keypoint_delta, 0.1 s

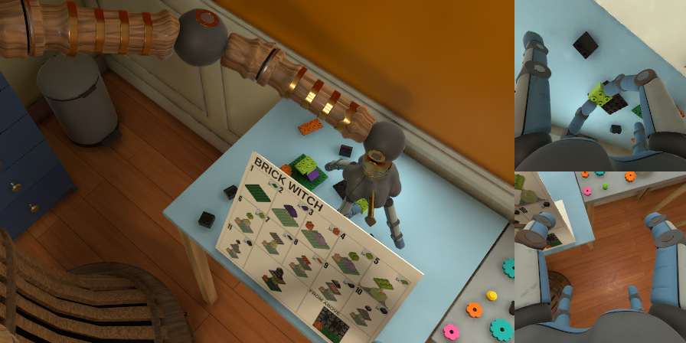R 170 962 92, 45 87 20, -15 30 -94, 195, tips 0 -110 179, 109 0 179, 0 109 179, -109 0 179. L 237 1150 579, 1 100 1, -81 1 -58, 26, tips 0 22 161, 126 0 173, 0 -23 161, -131 0 168. Base. Camera 1198, -2 86 51, 100 2 0

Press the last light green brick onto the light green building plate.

R500500501500500499500499499 L477483555511500507486501491t500485489i504500498m500523483r508500505 B500500500
